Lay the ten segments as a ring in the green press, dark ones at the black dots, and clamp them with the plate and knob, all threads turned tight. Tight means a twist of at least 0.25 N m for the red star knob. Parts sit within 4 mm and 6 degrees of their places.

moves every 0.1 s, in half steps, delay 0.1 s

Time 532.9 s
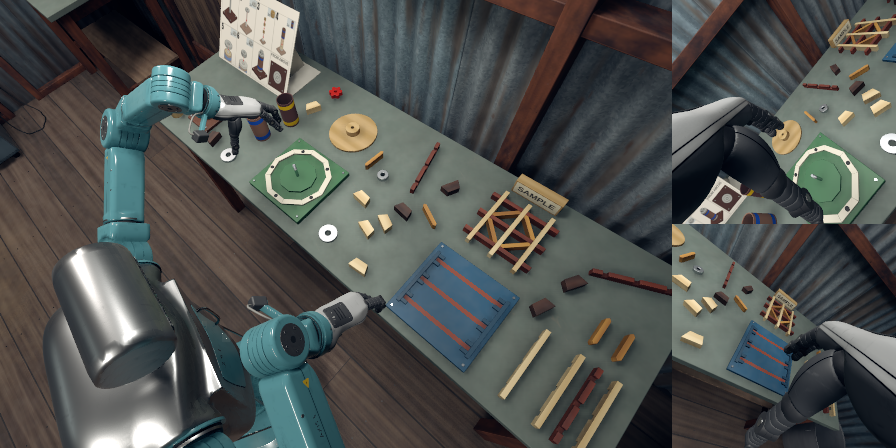C562 R486668284500600500584500554096t515488623i521606624m504606625e485644204 L435659390500600500416500446096t515512623i521394624m504394625e356651396

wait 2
R500502500 L500502500
Re499494497 Le496494500
Re499488495 Le491488499
Re497484493 Le488484500
Re497484493 L500504500e488484500
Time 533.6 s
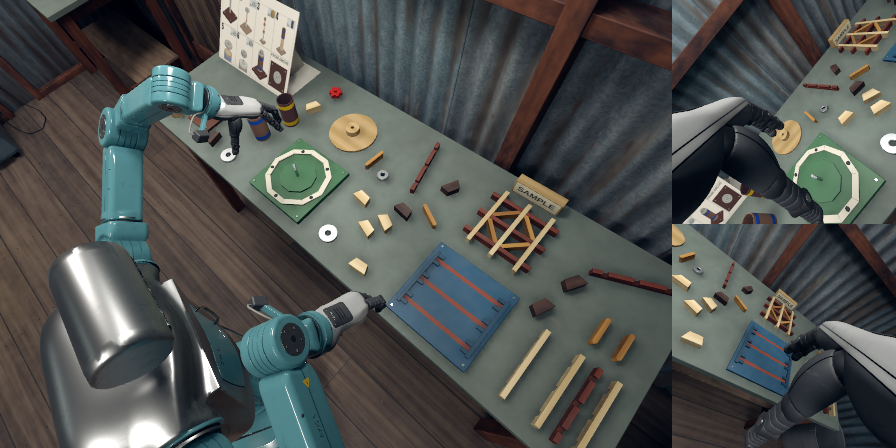C562 R486668284500600500584500554096t515488623i521606624m504606625e484643204 L435659390500600500416500446096t515512623i521394624m504394625e355650396

R502502501e498482492 Le487482499
Re496480491 L502502501e487480499
R500502500e496478491 Le487478499
Re498476492 Le487476499
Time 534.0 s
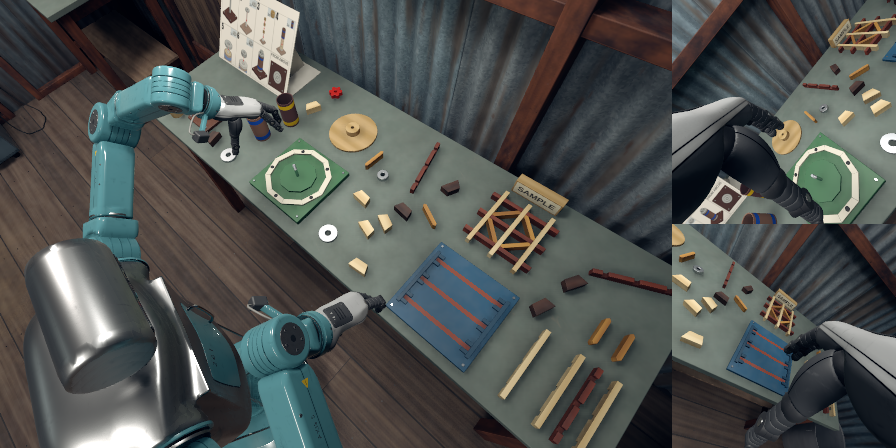C562 R486668284500600500584500554096t515488623i521606624m504606625e484639202 L435660390500600500416500446096t515512623i521394624m504394625e353646396

Re495474492 Le485474498
Re497476493 Le487476499
Re497476493 Le487476499
Re497474493 Le487472499
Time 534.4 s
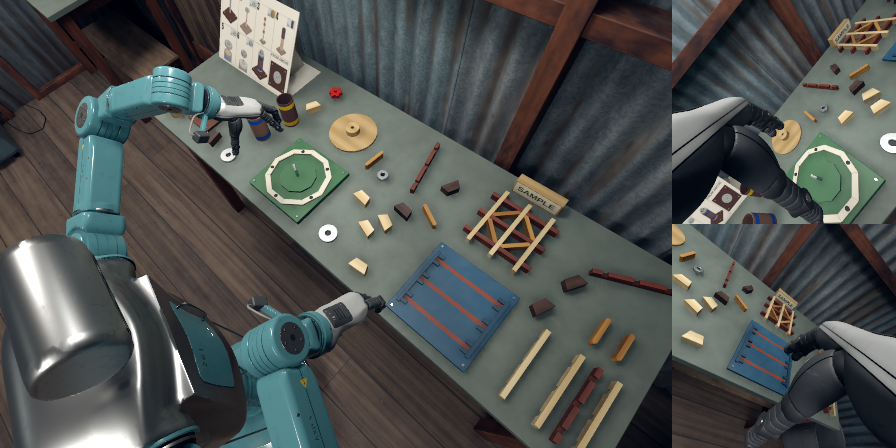C562 R486668284500600500584500554096t515488623i521606624m504606625e483632200 L435660390500600500416500446096t515512623i521394624m504394625e349639395

Re497474493 Le485470498
Re497472493 Le488470497
R500500500e496472495 L500500500e488470497
Re498476496 L500500500e489474498
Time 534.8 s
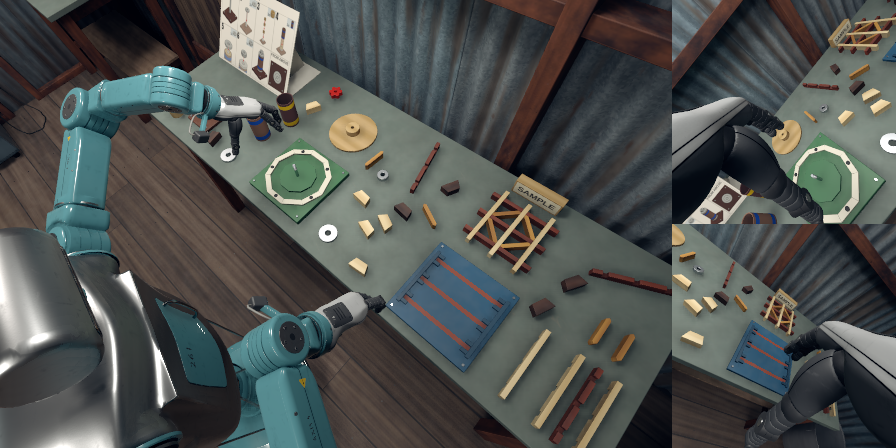C562 R486668284500600500584500554096t515488623i521606624m504606625e482628199 L435660390500600500416500446096t515512623i521394624m504394625e347634395

R500500500e498480496 Le492478498
R500498500e498484499 L500498500e494482499
Re498488499 Le496486500
Re498488499 Le496488500
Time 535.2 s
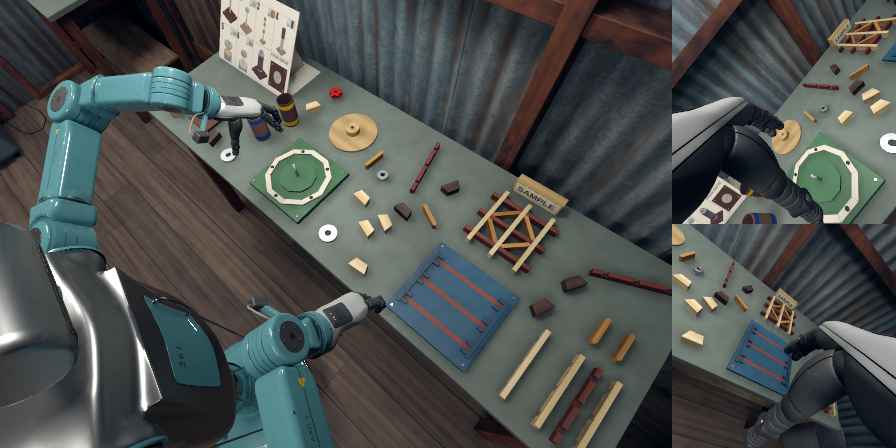C562 R486668284500600500584500554096t515488623i521606624m504606625e482624199 L435660390500600500416500446096t515512623i521394624m504394625e345629394

R500498500
R500498500
hold
hold
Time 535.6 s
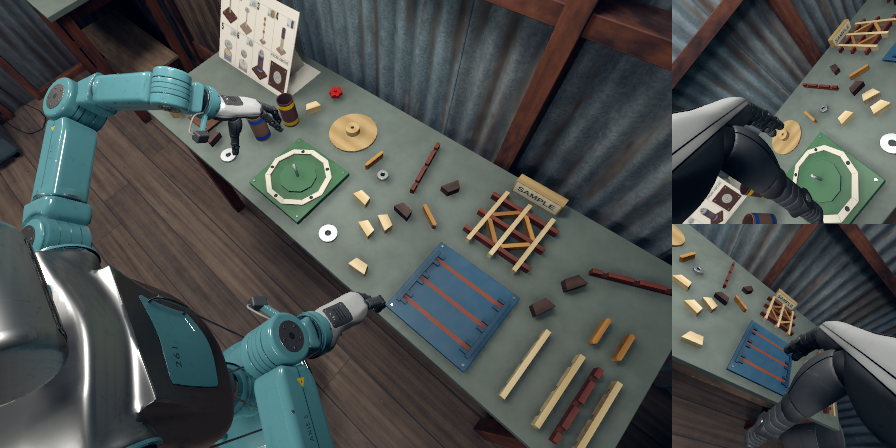C562 R486668284500600500584500554096t515488623i521606624m504606625e482622199 L435660390500600500416500446096t515512623i521394624m504394625e345628394

hold
R503524507500496500500t500505501i500495501m500495500 L517518491t500496501i500505501m500505500
R509552517500490500500t500510501i500490501m500489500 L537540485500502500500t500490501i500510501m500511500
R513576524500486500500t500511501i500488501m500488500 L557560479t500490501i500512501m500512500
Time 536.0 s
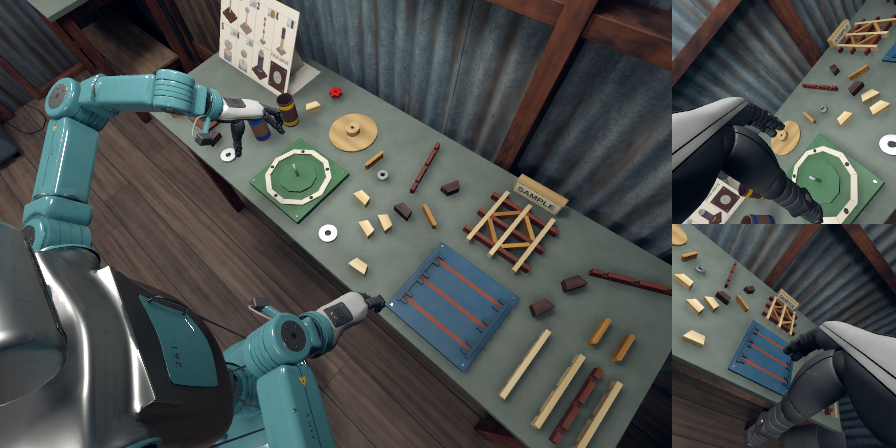C562 R486671285500600500583500556096t515491624i521602625m504603625e482623199 L437662389500600500416500446096t515510624i521398625m504397625e346628394

R515588530500484500500t500513500i500488500m500488500 L567568475500504500500t500488500i500512500m500512500
R513594529500484500500t500512500i500489500m500488500 L569572471t500488500i500511500m500512500
R513594529503484499500t500512500i500489500m500488500e511542521 L570570470501504498500t500488500i500511500m500512500e568516488
R515594530503482499500t500513500i500489500m500488500e509538520 L571570471t500488500i500511500m500512500
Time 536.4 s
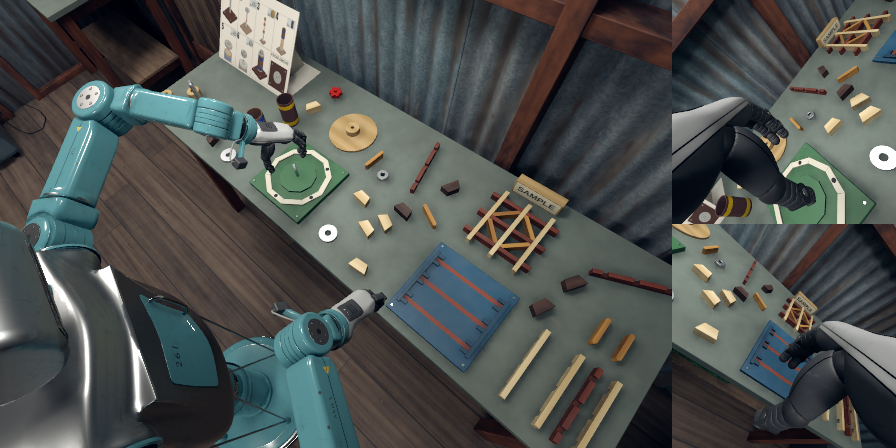C562 R489690291500600499576501565065t515507624i521586626m504587625e485632203 L451677384499600500415499448066t515494624i521414626m504413625e359631394

R515594530501482498500t500502500i500500499m500499500e509542524 L571570471501504498500t500499500i500502500m500503500
R515596530500484500500t500507500i500496500m500498500e507546530 L571570471t500495500i500503500m500501500
R515592530502484501500t500502500i500496500m500495500 L570568472498504499500t499500500i500503500m500502500
R511578525503486499500t500503500m500495500 L569570471t500496500i500505500m500505500
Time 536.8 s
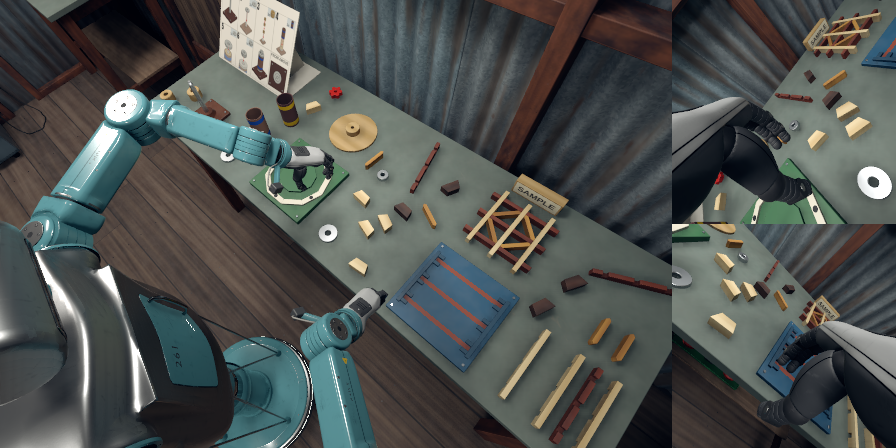C562 R492710298500600500567501574050t515515625i521580625m504581625e487641209 L467691377500600500413500450053t515487625i521420626m504419625e374636390

R507560519501490498500i500499500m500499500 L569572471501504498500t500496500m500505500
R505532510500494500500t500508499i500495499m500498499 L569574471t500496500
R502510504t500501500i500499500m500498500 L565576474501502498500t500496499i500504499
Rt500504500i500496500m500497500 L562578475501502498500t501489498i500508498m500504499e561542450
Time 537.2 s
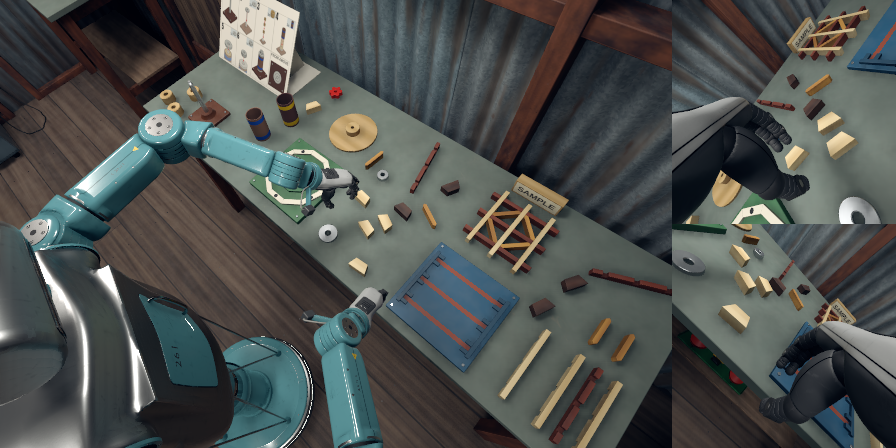C562 R493721301500600500562500578041t515520624i521575625m504577625e487648213 L481707372500600500412500452044t515483624i521424626m504424625e389645383

Rt500498500i500501500m500499500 L558578477501504498500t500499500i500499500m499500500
Ri500501500 L551566482i500497501m500499500
L539552486
L521528492
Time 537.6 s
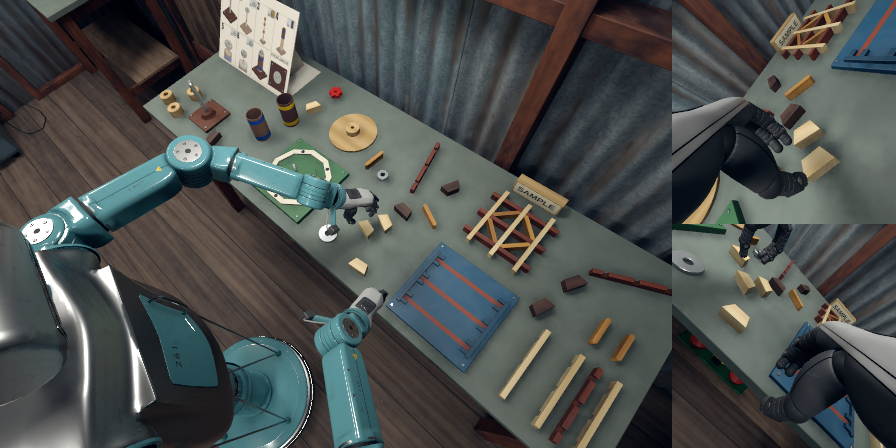C562 R494721301500600500562500578041t515519624i521575625m504575625e487648213 L493723367500600500411500454040t515480624i521425625m504425625e401654372

hold
hold
L499500502
hold
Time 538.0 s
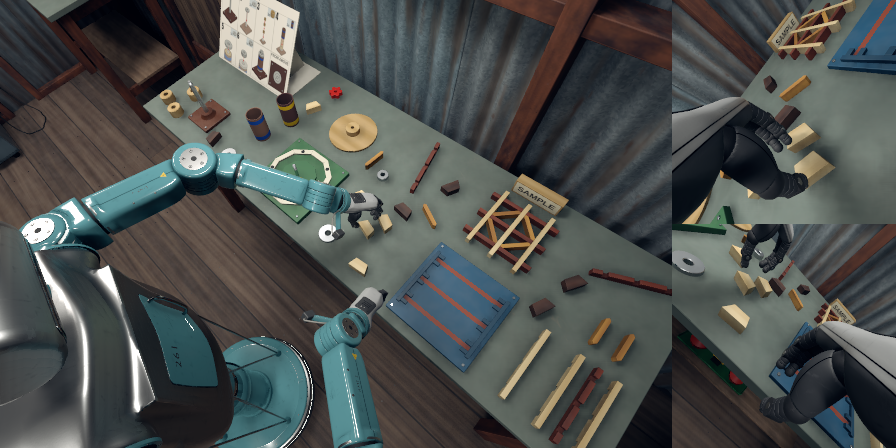C562 R493721301500600500562500578041t515518624i521575625m504575625e487648213 L495725366500600500411500454042t515481624i521425626m504425625e403657369

hold
L502530501
L502558501500502500500
L501562498
L500548500500500500500
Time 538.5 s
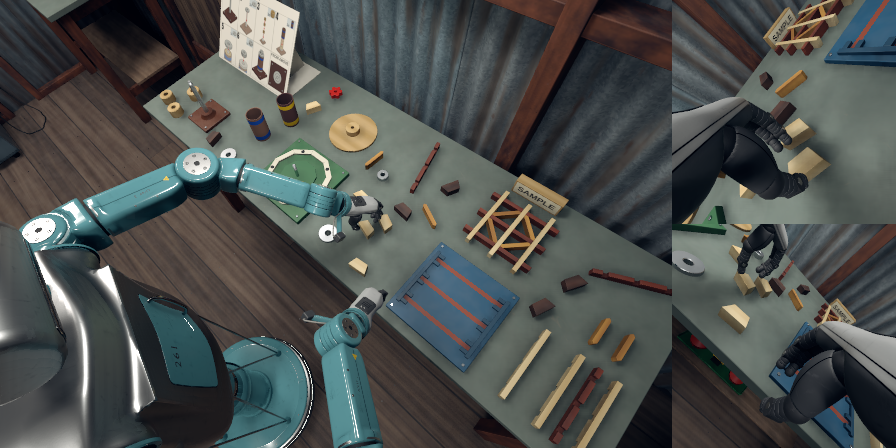C562 R493721301500600500562500578041t515518624i521575625m504575625e487648213 L495731366500600500411500454042t515481624i521425626m504425625e404661367

L500526500
hold
L500500500
hold
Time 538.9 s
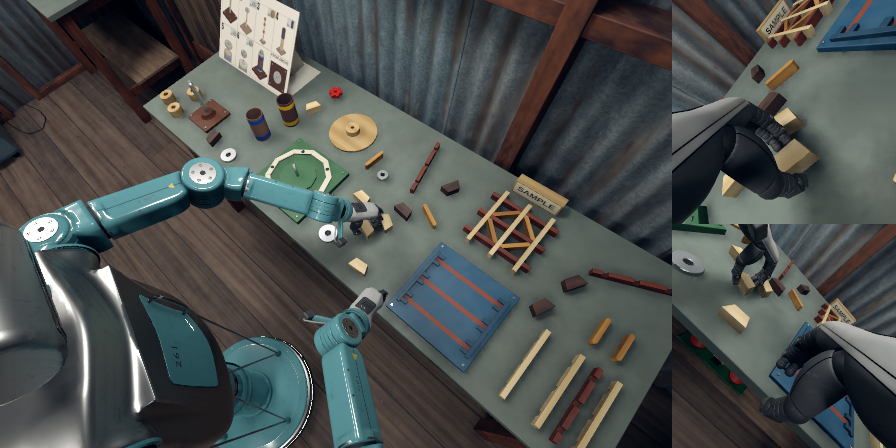C562 R493721301500600500562500578041t515518624i521575625m504575625e487648213 L495737366500600500411500455042t515481624i521425626m504425625e405664364

Lt500497500i500504500m500503500
Lt500495500i500506500m500505500
Lt500495500i500506500
Lt500496500i500506500m500505500
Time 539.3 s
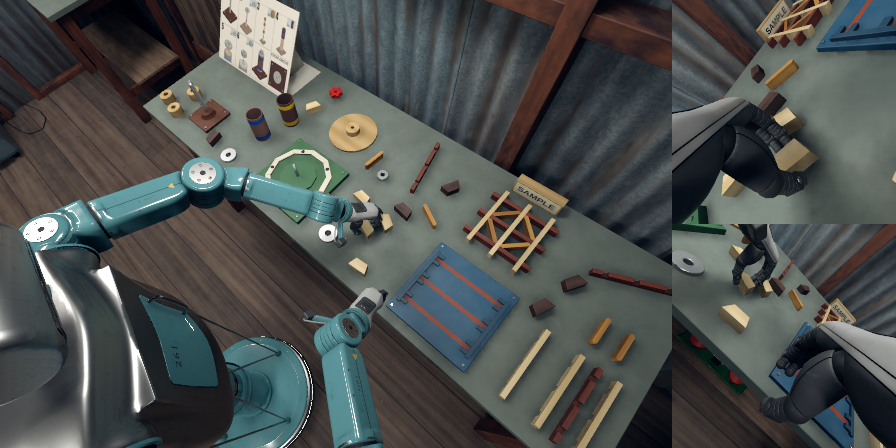C562 R493721301500600500562500578041t515518624i521575625m504575625e487648213 L495738366500600500411500454034t515478624i521429626m504428625e405665364

Lt500496500i500506500m500505500
Lt500496500i500506500m500505500
Lt500496500i500506500m500505500
Lt500501500i500501499m500505500
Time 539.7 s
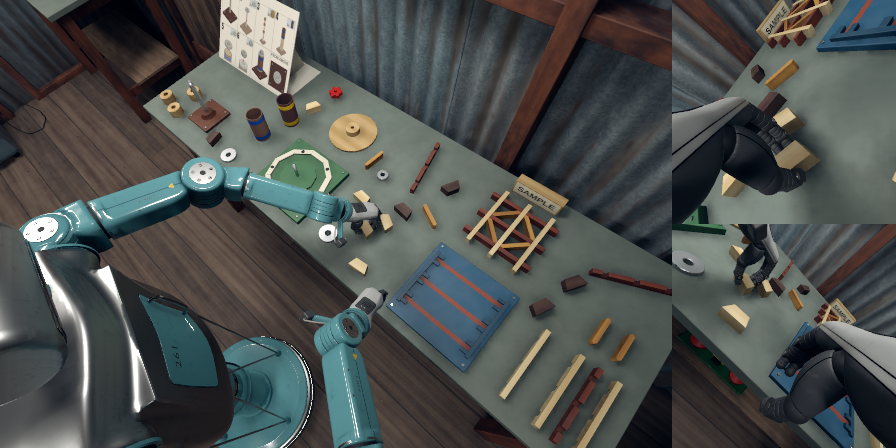C562 R493721301500600500562500578041t515518624i521575625m504575625e487648213 L495737366500600500411500454025t515475625i521435626m504434625e405664364

Lt500496499i500504499m500501500
Lt501488497i500508498m500501499
Lt502480495i499512497m500503498
Lt502480495i499513496m500505498
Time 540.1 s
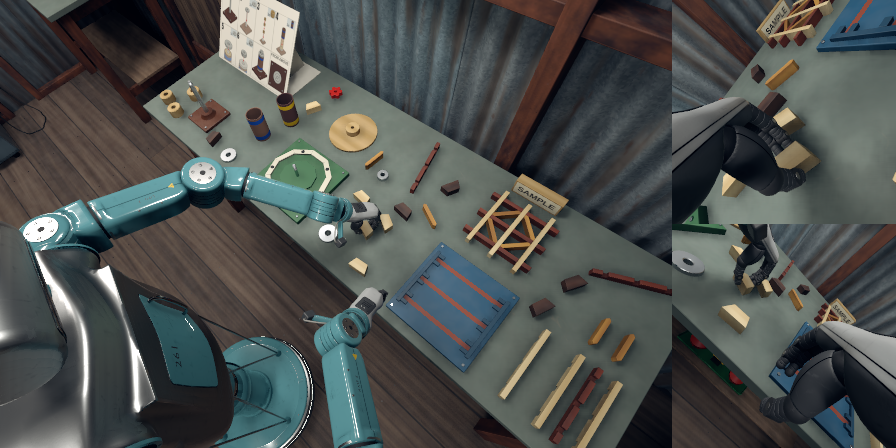C562 R493721301500600500562500578041t515518624i521575625m504575625e487648213 L495737366500600500411500454024t515475624i521436626m504435625e405664364

L500496500t502480495i499514496m500506498
L500472500e498476511
L499442502500498500500i499514495
L485420510500492500500
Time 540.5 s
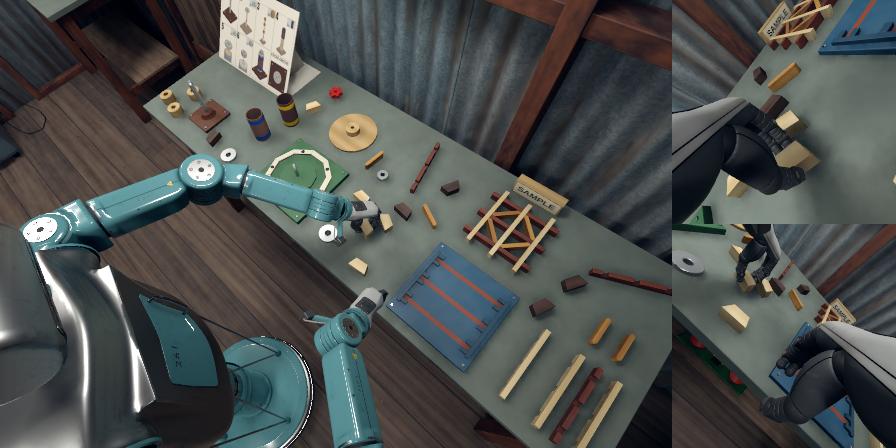C562 R494721301500600500562500578041t515518624i521575625m504575625e487648213 L495733366500600500411500454023t515473624i521436626m504435625e404663365

R499500506 L468420518502484501500
R494498536 L449440530503476499500
R489498568e502500569 L433466537505468499500e458470547
R488498586e498500585 L426486542505464499500e458480542
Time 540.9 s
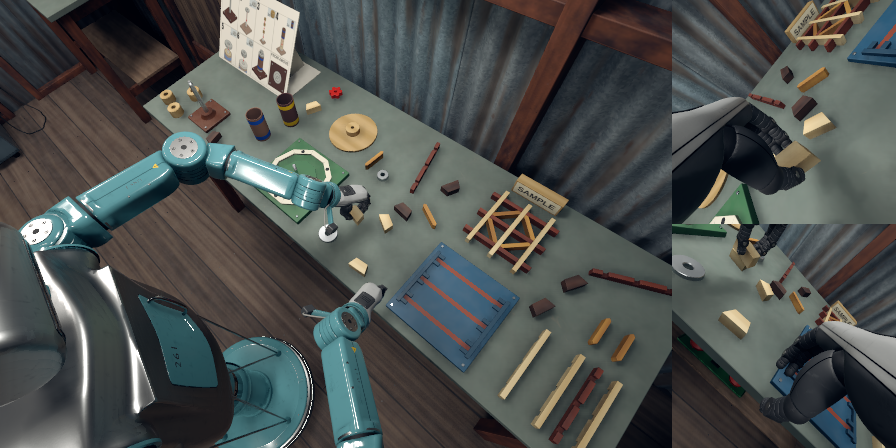C562 R492721308499600500562500578041t515518624i521575625m504575625e487648220 L485719372501600503420502440023t515474624i520436626m504435625e396652377

R488498586e493504585 L426496542504464498500e458490535
R488504586e487510583 L426500542504464498500
R489510584501500498500e483514583 L427500540505464499500
R487520583e476520582 L427502540505464499500
